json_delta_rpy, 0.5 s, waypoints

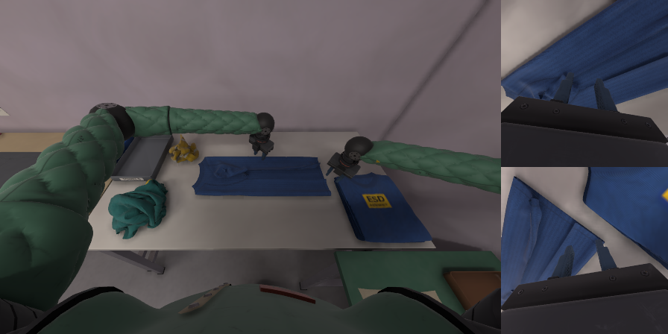R 620 -390 102, 15 2 -99, -67 -74 -12, 41. L 737 -48 126, 14 3 -99, -67 -74 -12, 40. Base. Head 0 49. Camera 142 -4 723, 65 0 -76, 0 -100 0

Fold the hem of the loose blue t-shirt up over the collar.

{"right": {"position": {"x": -15.6, "y": 7.1, "z": -27.8}, "rotation": {"roll": -1.3, "pitch": 8.7, "yaw": 25.1}}, "left": {"position": {"x": 64.4, "y": -166.3, "z": -27.2}, "rotation": {"roll": -1.7, "pitch": 8.4, "yaw": 25.0}}}
